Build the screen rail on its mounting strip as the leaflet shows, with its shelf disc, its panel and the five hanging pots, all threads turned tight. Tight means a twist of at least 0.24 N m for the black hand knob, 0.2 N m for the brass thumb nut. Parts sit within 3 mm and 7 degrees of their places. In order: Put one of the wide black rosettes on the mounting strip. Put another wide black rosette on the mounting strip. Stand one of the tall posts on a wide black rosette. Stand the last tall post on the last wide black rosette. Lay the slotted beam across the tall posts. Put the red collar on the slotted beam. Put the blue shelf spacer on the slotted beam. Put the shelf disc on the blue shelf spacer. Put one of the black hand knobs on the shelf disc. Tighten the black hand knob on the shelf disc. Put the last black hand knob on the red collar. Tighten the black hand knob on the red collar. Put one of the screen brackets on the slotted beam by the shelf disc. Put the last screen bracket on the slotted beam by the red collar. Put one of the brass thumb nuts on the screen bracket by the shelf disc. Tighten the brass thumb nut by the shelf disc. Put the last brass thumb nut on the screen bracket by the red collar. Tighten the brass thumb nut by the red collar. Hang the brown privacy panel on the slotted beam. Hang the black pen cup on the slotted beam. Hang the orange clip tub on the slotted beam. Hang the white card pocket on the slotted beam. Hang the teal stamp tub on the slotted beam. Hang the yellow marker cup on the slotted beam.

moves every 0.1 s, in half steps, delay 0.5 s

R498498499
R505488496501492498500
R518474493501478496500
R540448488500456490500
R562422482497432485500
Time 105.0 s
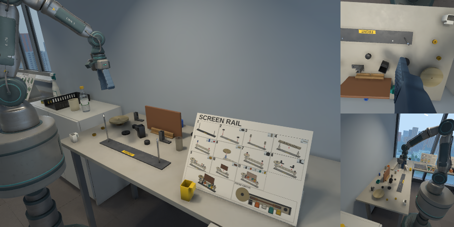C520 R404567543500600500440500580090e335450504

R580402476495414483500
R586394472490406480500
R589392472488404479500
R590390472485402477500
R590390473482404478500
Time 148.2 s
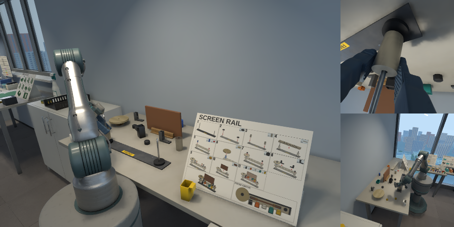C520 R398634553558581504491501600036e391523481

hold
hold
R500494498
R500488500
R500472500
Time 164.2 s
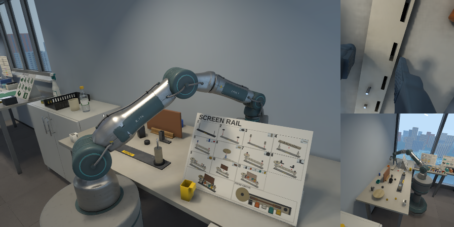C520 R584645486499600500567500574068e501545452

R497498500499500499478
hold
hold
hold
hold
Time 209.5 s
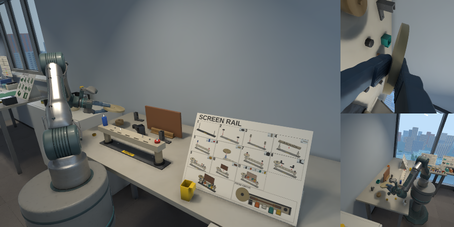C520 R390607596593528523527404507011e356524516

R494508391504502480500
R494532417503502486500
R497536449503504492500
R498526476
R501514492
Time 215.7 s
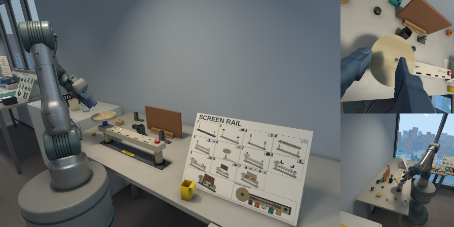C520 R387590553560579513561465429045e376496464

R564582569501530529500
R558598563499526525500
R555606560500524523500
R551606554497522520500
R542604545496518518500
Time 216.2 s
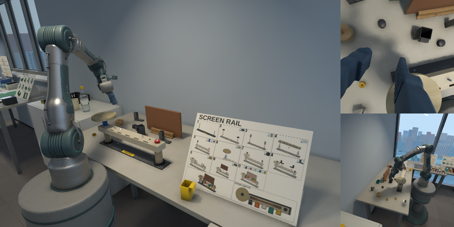C520 R410600578523597505534497406045e386502486

R528588531498512514500
R514562514499506506500
R502534500500502502500
R498514498
hold
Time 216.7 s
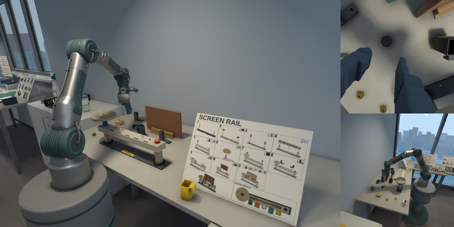C520 R425625594503600501513501401045e399517511

hold
hold
R498510496
R498526496
R500546496
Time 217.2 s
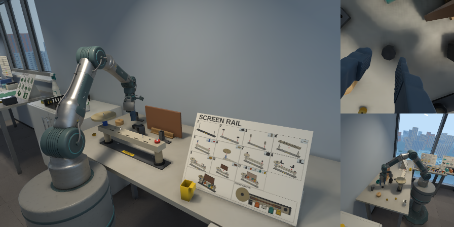C520 R427635596500600500509500400045e402522516

R500554498
R500552498
R498536502
R498520502
R500508502
hold
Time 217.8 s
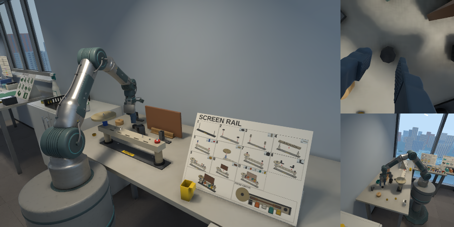C520 R427640596500600500510500400045e403524518

R500498498
R498496498500500500479
hold
hold
hold
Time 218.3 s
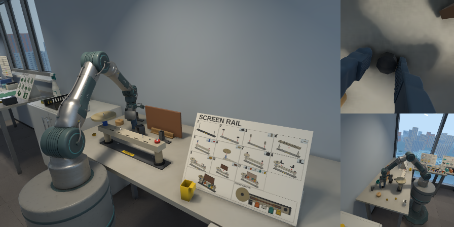C520 R427649597500600500510500400045e404528522

hold
hold
hold
hold
R500490498
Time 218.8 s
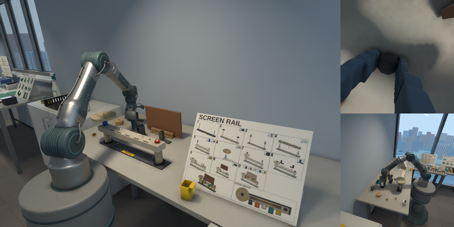C520 R426649597500600500510500400033e404528522

R498478496
R495450489500494500500
R490424481500488500500
R483396468500482500500
R478384457500476500500
R470378446500468500500
R466380439498462500500
R463384433498460499500
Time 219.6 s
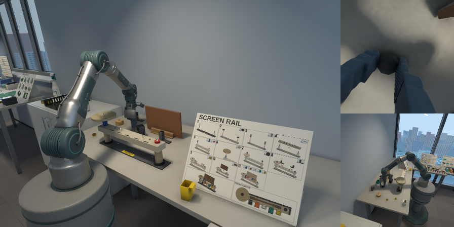C520 R426643596500600500512500401032e402524518

R460390428497456501500
R454406416499450502500
R448426408499444502500
R441452395500436500500
R439474389498432499500
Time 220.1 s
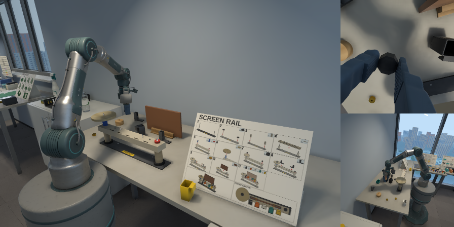C520 R419614584501600501538500407032e395507497

R446498399497440500500
R457514420498452501500
R473522453498470501500
R487518477498486501500
R497510493
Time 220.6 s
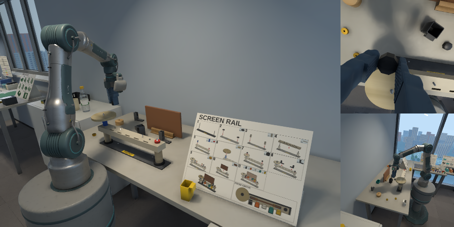C520 R408595564500600501573501432032e388498475

hold
hold
hold
hold
R498500496
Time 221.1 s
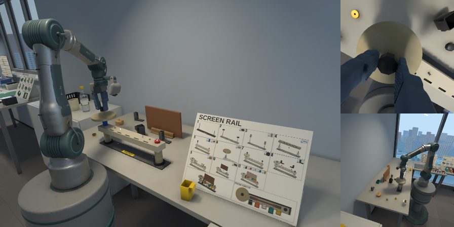C520 R399598547501600500593500462032e384496461

R498504496
R498510496
R499514498
R499516498
R499512498
R500508496
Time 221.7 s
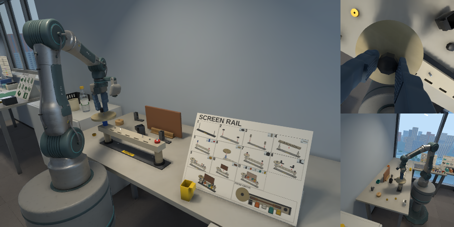C520 R398599547500600500593500462032e384496461

R498506496502508499500
R495502493502550499500
R490502487500596500500
R486502487500620500500
R484502491500626500500
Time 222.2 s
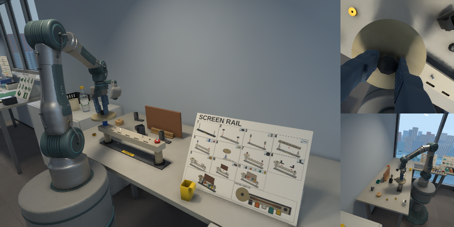C520 R398603547500600500593500462032e384496463

R482502494499626502500
R482502497499626502500
R482502501500626500500
R482502505500628500500
R484502509501628502500
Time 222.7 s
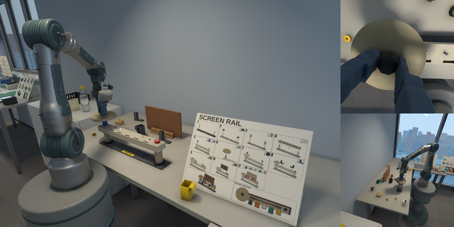C520 R397603545501600501550500413032e384495461

R486502512501626502500
R491502514501626501500
R494502515502626501500
R497502516502626501500
R501502516502626500500
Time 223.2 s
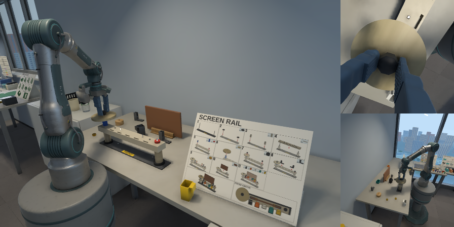C520 R392603545501600500443500418032e383495461

R505502516502628500500
R510502514502628499500
R512502509502626499500
R515502508501626499500
R516502505501626498500
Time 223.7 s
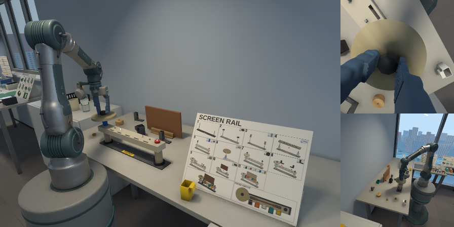C520 R391603550500600499403500526032e384496465

R517502501501626498500
R517502495500626498500
R516502491500628498500
R513500488499628498500
R510496485499628498500
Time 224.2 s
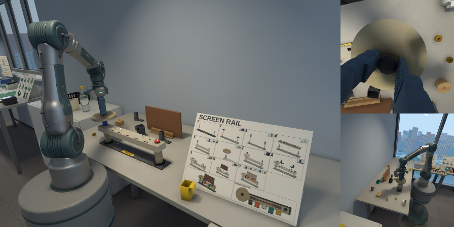C520 R394603552499600500471500596032e384496467

R508494482499626498500
R505490484498618499500
R501490487498578499500
hold
hold
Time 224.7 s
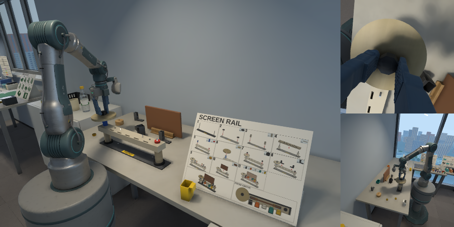C520 R398603551500600501574499568032e385496467

hold
R498494498
R500498500502492500510
R500498506500450502508
R499498514500404502500
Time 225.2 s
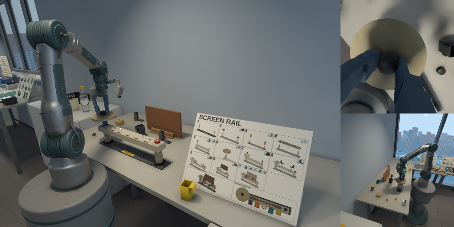C520 R399603549501600500600499507032e385496464

R495498517500380500500
R490498513502376501500
R484498508502374501500
R481498506501374501500
R479498503500374500500
R479498500500376500500
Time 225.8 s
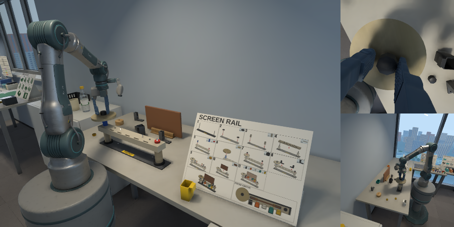C520 R399604551500600500587500549040e385496467

R480498493500376500500
R482496489502374502500
R485496485501374503500
R487498481500374500500
R490498480500376500500
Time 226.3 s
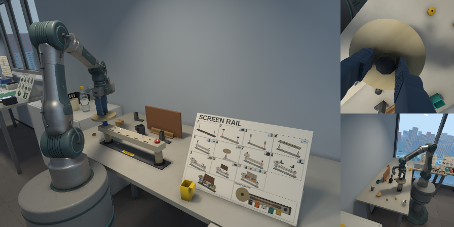C520 R395604553500600500505500600040e384497468

R495498478500376500500
R500498477498376501500
R503498476500374500500
R508496479500374500500
R513496479500374500500
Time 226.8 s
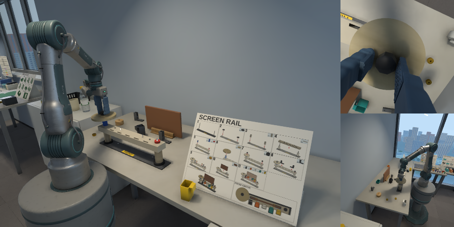C520 R390604551501600500407500537040e383496465

R516498484498376499500
R516498488500376500500
R518498492500374500500
R522498496500374500500
R520498501500374498500
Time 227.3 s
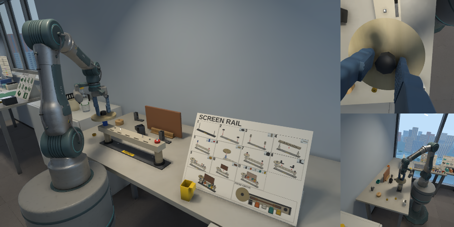C520 R390604546500600501419501442040e383495461

R519498507500374498500
R512498512500374500500
R508498513500392500481
R500496503500474500500
R492496491501566497500
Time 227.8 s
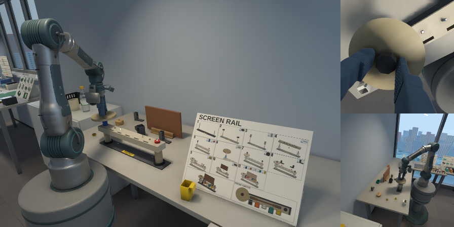C520 R395604544500600500517500402040e384495460

R485498486502616499500
R481498487500626500500
R479498492499628502500
R478498495499628502500
R480498500500626500500
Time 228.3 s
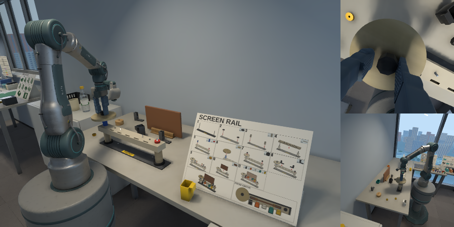C520 R398604546500600500586500449039e384496463

R480498505500626500500
R482498509501626502500
R484498513501626502500
R489498515503626500500
R493498517503626500500
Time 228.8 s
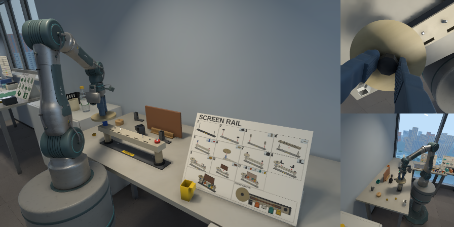C520 R394604544501600500484500401032e383495461

R497498518502626501500
R501498518502626500500
R505498518502626498500
R511498516501626498500
R513498511502626499500
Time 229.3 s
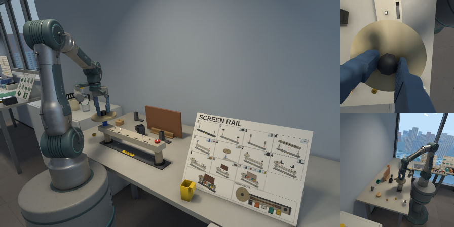C520 R391604547501600499408500461032e383496463

R516498510502626499500
R516498505501626498500
R520498500502626496500
R519498495500626498500
R518498491500624498500
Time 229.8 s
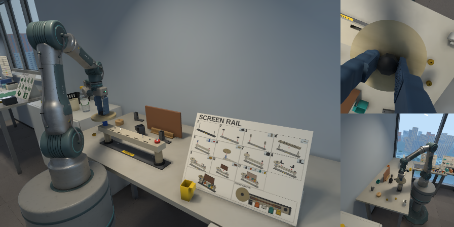C520 R391604551499600499425500566032e384496467

R515498487499624498500
R514498483499626498500
R510498481499626499500
R506498482498608499510
R503498493498524499508
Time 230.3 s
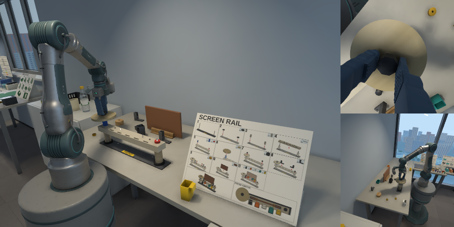C520 R396604552499600501527500596032e385496468

R501498506498434500500
R495496515498384500500
R489496515500374500500
R485498511500374500500
R481498506500374500500
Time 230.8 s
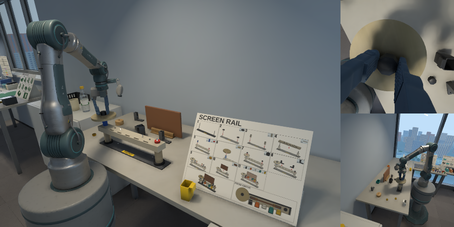C520 R399604550500600501598500521032e385496465

R479498503501374502500
R479496498501374502500
R480496493502376500500
R482498489502376500500
R483498484499374502500
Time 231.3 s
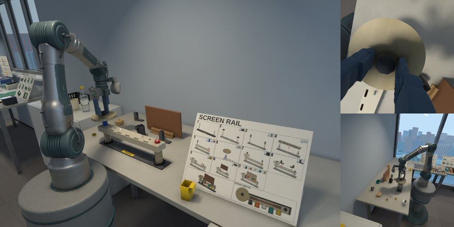C520 R397604553500600500548500588040e385497468

R486498482499374502500
R490496480500376500500
R495496478500376500500
R500498477500374500500
R505498478500374500500
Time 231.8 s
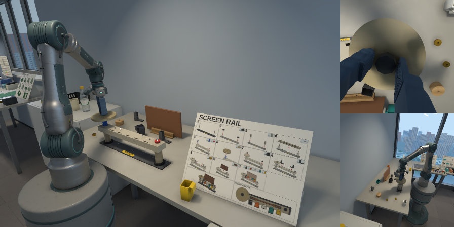C520 R392604552501600501442500581040e384496467

R508498479500376500500
R512498481500376500500
R516498484498374499500
R518498487499374499500
R518498492500374500500
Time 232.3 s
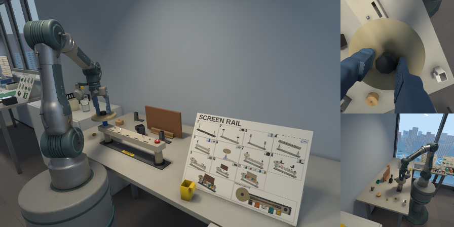C520 R390604548500600500402501483040e383496463

R520498496500374500500
R520496501500374500500
R517496505500376500500
R515498511500376500500
R510498514501382498500
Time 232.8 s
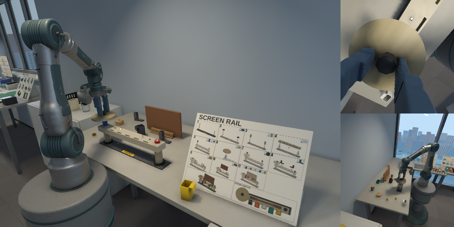C520 R394604544501600500484500401040e383495460

R505498509501424499500
R501498502500470500500
hold
hold
R494498491501552497481
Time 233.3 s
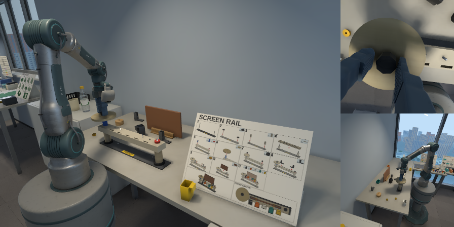C520 R398604546500600500581500442040e384496463

R488498486501600497500
R484496484500624500500
R481496488500626500500
R479496492502626501500
R478496495501626503500
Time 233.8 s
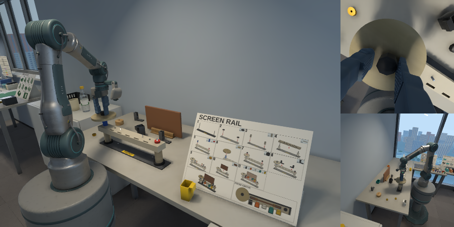C520 R399604547500600500593500462040e384496463

R480496501502626502500
R480496505502626502500
R482496509502626501500
R484496513503626501500
R488496516503626500500
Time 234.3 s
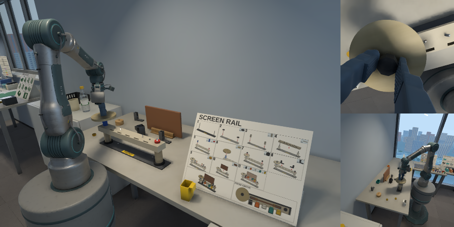C520 R396604544501600500518500402032e384495461

R493496517503626500500
R497496518503626499500
R501496518502626498500
R505496518502626498500
R511496516501624498500
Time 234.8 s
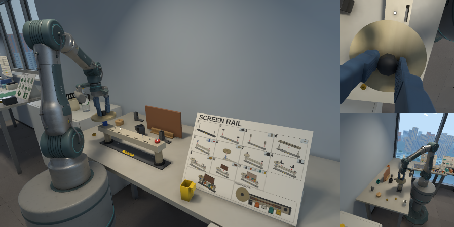C520 R391604546500600499419500442032e383496462

R514496513501624497500
R516496510500626497500
R519496504500626497500
R520496500499626497500
R519496495498626498500
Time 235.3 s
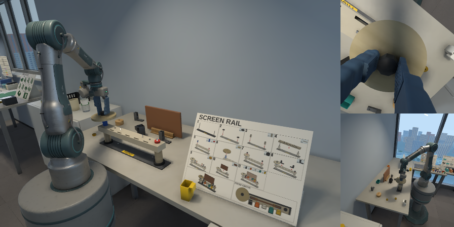C520 R391604550499600500412499548032e384496466

R518496491498626498500
R517496487498626499500
R514496483497626499500
R510496481497624500500
R506496482497608500510
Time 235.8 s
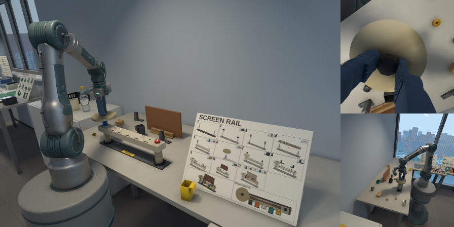C520 R395604553499600501504499600032e384496468

R503496493497526501508
R501496506498434500500
R495496515500384500500
R488498514500374500500
R483498510499374502500
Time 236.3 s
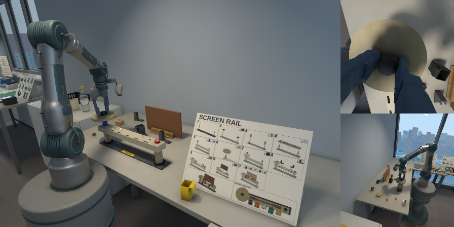C520 R398604550500600501592499539032e385496466

R481498506500374500500
R481498503500374500500
R479498498500374500500
R480498493500376502500
R482498489500376502500
